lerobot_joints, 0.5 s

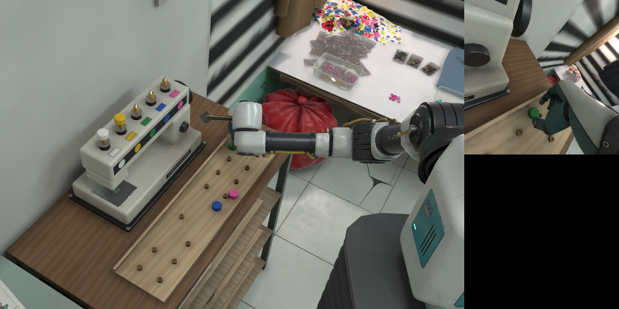R joints 0 39 82 1 -79 89, 354 -592 51, 0 0 -100, 4 -100 0, 17, tips 15 25 124, 15 70 126, 6 43 74, -10 40 66, -21 39 59. Torso joints 390. Base. Camera 439 495 1207, -5 -66 -75, -100 0 7
{"j1.pos": -0.1, "j2.pos": 38.7, "j3.pos": 81.6, "j4.pos": 1.4, "j5.pos": -79.4, "j6.pos": 88.6, "grip.pos": 18, "thumb_x.pos": 15.1, "thumb_y.pos": 24.5, "thumb_z.pos": 124.1, "index_x.pos": 15.0, "index_y.pos": 69.7, "index_z.pos": 125.7, "middle_x.pos": 5.9, "middle_y.pos": 43.0, "middle_z.pos": 73.5, "ring_x.pos": -9.9, "ring_y.pos": 40.1, "ring_z.pos": 65.6, "little_x.pos": -21.2, "little_y.pos": 38.9, "little_z.pos": 59.3, "t1.pos": 389.6, "forward.pos": 0.0, "left.pos": 0.0, "turn_left.pos": 0.0}

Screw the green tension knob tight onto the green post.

{"j1.pos": 1.0, "j2.pos": 36.9, "j3.pos": 78.4, "j4.pos": -0.5, "j5.pos": -77.0, "j6.pos": 88.2, "grip.pos": 17, "thumb_x.pos": 15.3, "thumb_y.pos": 24.7, "thumb_z.pos": 124.1, "index_x.pos": 15.2, "index_y.pos": 69.7, "index_z.pos": 125.7, "middle_x.pos": 5.7, "middle_y.pos": 43.1, "middle_z.pos": 73.8, "ring_x.pos": -10.0, "ring_y.pos": 40.2, "ring_z.pos": 65.6, "little_x.pos": -21.0, "little_y.pos": 38.9, "little_z.pos": 59.3, "t1.pos": 389.6, "forward.pos": 0.0, "left.pos": 0.0, "turn_left.pos": 0.0}
